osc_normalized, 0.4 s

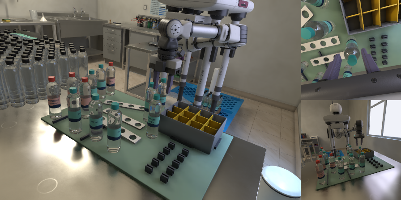R 621 250 227, 0 0 -100, -19 98 0, 47. Base. Camera 1187 700 513, -67 -60 -43, -70 71 11

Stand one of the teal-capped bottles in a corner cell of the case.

[0.148, 0.012, 0.052, 0.000, 0.000, 0.000, 0.14, 0.000, 0.000, 0.000]
